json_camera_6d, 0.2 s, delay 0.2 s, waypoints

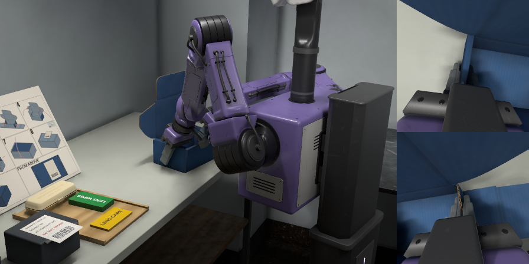R 12 18 1773, -48 64 60, 61 -25 75, 6. L -100 86 1605, -38 77 52, 63 -20 75, 17. Base. Camera 1475, 1 -95 -33
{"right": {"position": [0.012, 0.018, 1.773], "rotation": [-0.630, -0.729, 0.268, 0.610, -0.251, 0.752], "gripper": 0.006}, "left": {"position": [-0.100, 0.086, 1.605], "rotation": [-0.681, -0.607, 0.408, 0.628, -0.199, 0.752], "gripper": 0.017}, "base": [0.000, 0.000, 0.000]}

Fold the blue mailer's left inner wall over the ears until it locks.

{"right": {"position": [0.011, 0.019, 1.777], "rotation": [-0.625, -0.727, 0.283, 0.619, -0.243, 0.747], "gripper": 0.000}, "left": {"position": [-0.101, 0.104, 1.610], "rotation": [-0.675, -0.612, 0.412, 0.633, -0.194, 0.749], "gripper": 0.015}, "base": [0.001, 0.000, 0.001]}
